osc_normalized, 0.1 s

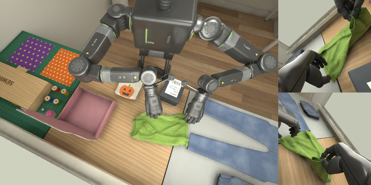R 449 47 122, 8 3 -100, 91 41 8, 0, tips 16 49 120, 25 56 125, 3 55 124, -13 52 122, -28 53 109. L 422 232 53, 13 -2 -99, -98 15 -13, 31, tips 15 -24 124, 21 -70 125, 4 -70 125, -13 -70 122, -27 -73 109. Base. Camera 613 -1 779, -36 -8 -93, -19 98 -1

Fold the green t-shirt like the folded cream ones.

[0.000, 0.000, 0.000, 0.000, 0.000, 0.000, 1.00, 0.000, 0.000, 0.000, 0.000, 0.000, 0.000, 0.000, 0.000, 0.000, 0.000, 0.000, 0.000, 0.000, 0.000, 0.000, 0.000, 0.000, 0.000, 0.000, 0.000, 0.000, 0.35, 0.000, 0.000, 0.000, 0.000, 0.000, 0.000, 0.000, 0.000, 0.000, 0.000, 0.000, 0.000, 0.000, 0.000, 0.000, 0.000, 0.000, 0.000]
